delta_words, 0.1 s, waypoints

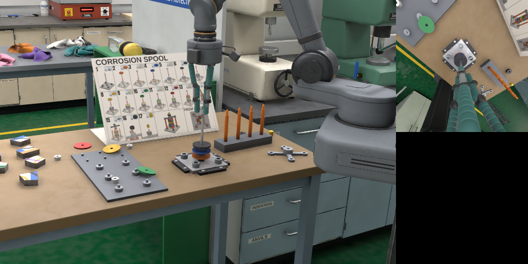R 28 423 1459, 1 100 -1, -51 1 86, 18. Camera 1401, 1 32 95, 100 -3 0

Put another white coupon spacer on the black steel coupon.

R down 74 away 1 tipaway 0 close 7
